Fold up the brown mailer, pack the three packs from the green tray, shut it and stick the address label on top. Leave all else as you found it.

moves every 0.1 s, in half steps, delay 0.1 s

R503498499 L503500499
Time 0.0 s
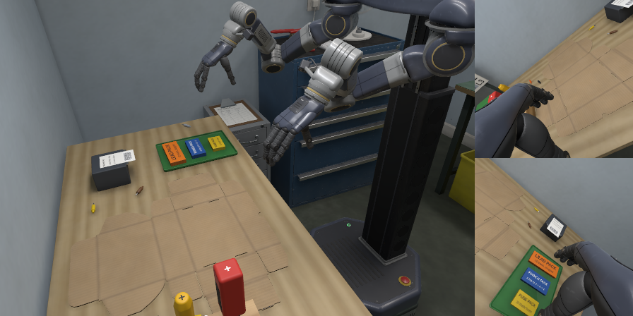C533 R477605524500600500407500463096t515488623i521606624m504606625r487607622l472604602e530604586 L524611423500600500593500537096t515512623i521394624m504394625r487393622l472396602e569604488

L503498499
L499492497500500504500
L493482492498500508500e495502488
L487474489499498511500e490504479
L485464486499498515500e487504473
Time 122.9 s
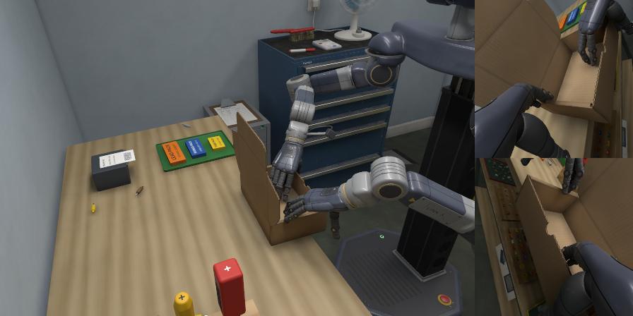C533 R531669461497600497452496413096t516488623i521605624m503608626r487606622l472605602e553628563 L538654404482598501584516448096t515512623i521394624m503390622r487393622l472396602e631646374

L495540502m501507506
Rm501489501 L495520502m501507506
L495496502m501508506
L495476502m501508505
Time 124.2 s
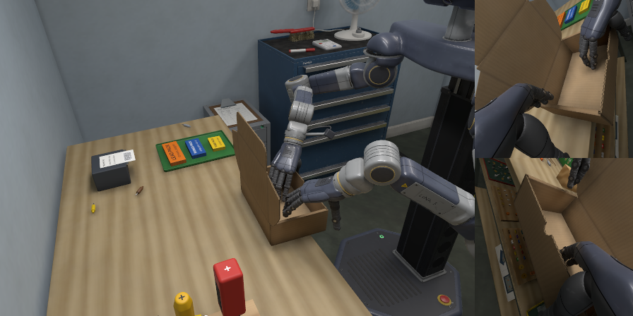C533 R531669461498600496452496412096t516488623i521605624m504606625r487606622l472605602e553628563 L537647404491600499585507448096t515512623i521394624m504394626r487393622l472396602e625639371

hold
hold
hold
hold
hold
hold
hold
hold
hold
hold
Rm499493502
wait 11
Rm498494502
hold
hold
R508474508 L507486475510490493500t500493501i500505501m500505499r500505500l500503502
R513432510e479452493 L513474451521478487500e511484485
R515402505m501500500e475438491 L514470447525474489500t500494501i500505501m500504500l500503502
R520400500t499507501i500496501m501500498r500496500l500497502e478440486 L515474452526476490500t500496501r500504500l500503501
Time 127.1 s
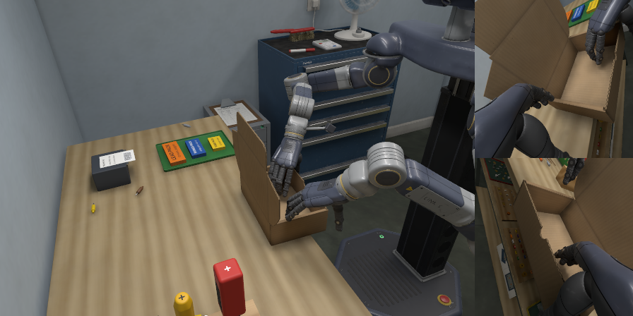C533 R532660462499600499451499413096t515488623i521605624m502601627r487606622l472605602e550620563 L538644397497600509590506458092t515506624i521399625m504398625r487398622l472399604e627637369

R518418473503498499500i500495501l500496502 L510480456528476491500t500499500i500502500m500503500
R509446445503496499500i500495501m501499499r500496500 L504484460527476492500
R481486433503496497500t500504501m501501500r500496500l500496502 L499490462527478494500t500501500
R455522434503496497500t500500501i500498500m501498500l500499501 L493494466528478495500
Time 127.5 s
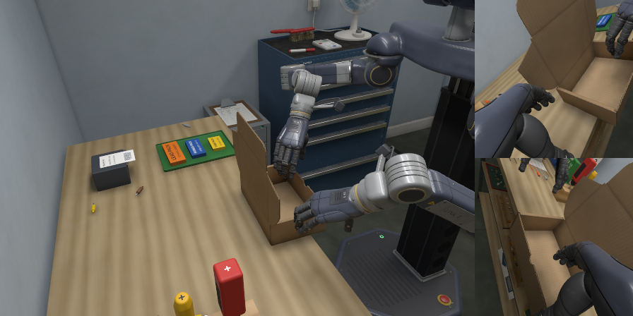C533 R534644454500600501453501412091t515495624i521600626m504601625r487602622l472601604e544612551 L540640388499596529597508477088t515504624i521401625m504401625r488401622l473404607e629637368

R446552448501494498500l500499501e489516449 L487498475528478495500
R450570465500494500500t500499500 L482500481528478495500
R462584481499494502500 L477502488529478498500
R477588492501494503500 L475504493529478498500
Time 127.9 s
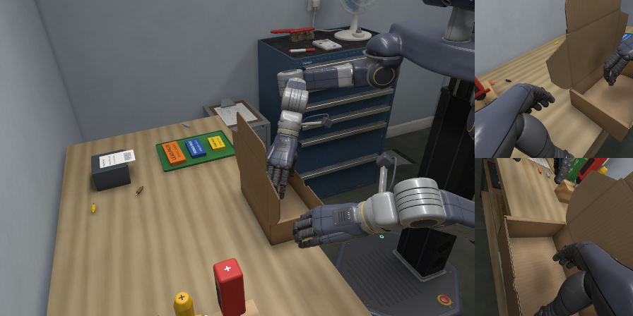C533 R523657443502600503457503410089t515495625i521598625m504599625r487599622l472600605e543618542 L537639383496587550600507495088t515505624i521401625m504401625r488401622l473404607e628639369

R490566498 L474508500529478498500
R499534502500500500500 L474506504529478499500
R503518503e502506501 L473506508529478499500
R503520503500500500500e502504501 L474506510529478499500
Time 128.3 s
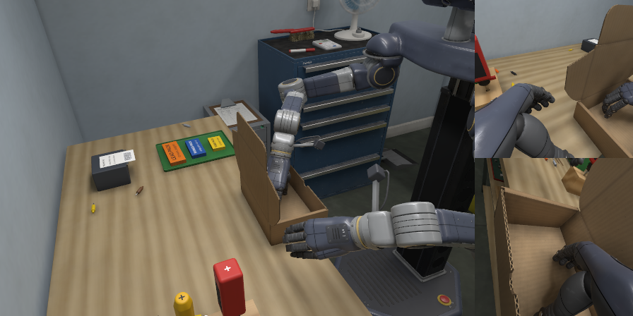C533 R521668442501600503458503409089t515495625i521598625m504599625r487599622l472600605e544623542 L530640383487573567599505513088t515505624i521401625m504401625r488401622l473404607e627644373

Rm500500501 L474506510529478499500
R502518505 L474506510527478499500e502520514
L483504508518486499500
hold
